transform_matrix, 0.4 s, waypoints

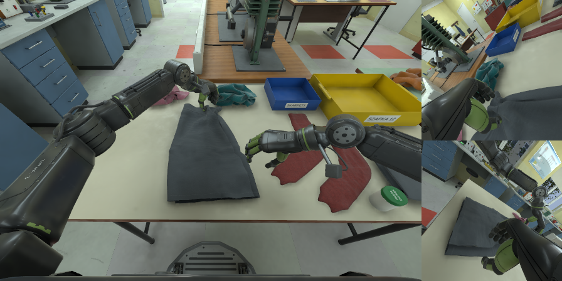R 376 -151 87, 6 21 -98, 29 93 22, 44, tips 15 17 124, 21 76 125, 4 76 125, -13 77 122, -27 79 110. L 661 7 82, 8 -6 -100, -71 69 -10, 43, tips 15 -18 124, 21 -76 126, 4 -76 125, -13 -77 122, -27 -79 110. Base. Head 0 50. Camera 100 -1 519, 64 0 -77, 0 -100 0
right matrix: -0.957 0.285 0.058 0.376 0.291 0.934 0.209 -0.151 0.005 0.216 -0.976 0.087; gripper: 0.044; thumb: 0.015 0.017 0.124; index: 0.021 0.076 0.125; middle: 0.004 0.076 0.125; ring: -0.013 0.077 0.122; little: -0.027 0.079 0.110
left matrix: -0.697 -0.713 0.076 0.661 -0.717 0.694 -0.064 0.007 -0.007 -0.099 -0.995 0.082; gripper: 0.043; thumb: 0.015 -0.018 0.124; index: 0.021 -0.076 0.126; middle: 0.004 -0.076 0.125; ring: -0.013 -0.077 0.122; little: -0.027 -0.079 0.110
base: 0.000 0.000 0.000
head: 0.001 0.873

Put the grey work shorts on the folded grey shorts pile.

right matrix: -0.718 0.694 0.049 0.413 0.696 0.713 0.091 -0.159 0.028 0.100 -0.995 0.105; index: 0.021 0.077 0.125; middle: 0.004 0.077 0.125
left matrix: -0.464 -0.885 0.039 0.586 -0.886 0.463 -0.026 0.049 0.005 -0.046 -0.999 0.098; thumb: 0.015 -0.018 0.125; index: 0.021 -0.075 0.126; ring: -0.012 -0.077 0.122
head: -0.001 0.873
